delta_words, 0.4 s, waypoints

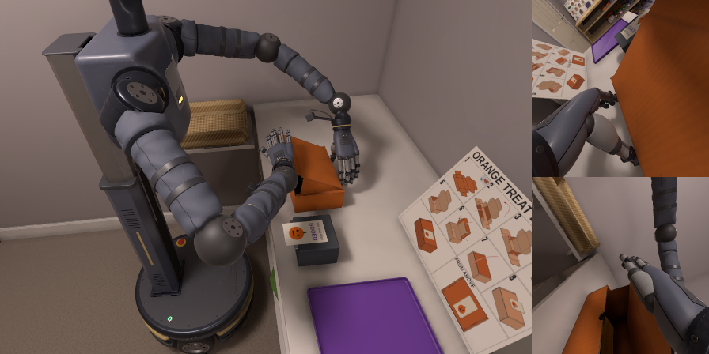R 37 685 833, 29 75 59, -33 -50 80, 29, tips 56 104 75, 27 143 97, 4 153 102, -18 145 97, -40 123 85. L 221 741 850, -1 100 0, -14 0 99, 96, tips 16 12 123, 21 -106 124, 5 -107 125, -12 -107 122, -28 -105 102. Base. Camera 1602, -2 67 74, 100 3 0

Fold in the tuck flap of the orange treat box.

R left 2 down 26 tipaway 2 tipright 15 open 1t499500500m500500500r500500500l500500500 L left 6 down 6 tipaway 0t500500500i500500500m500500500r500500500l500500500 B500500500
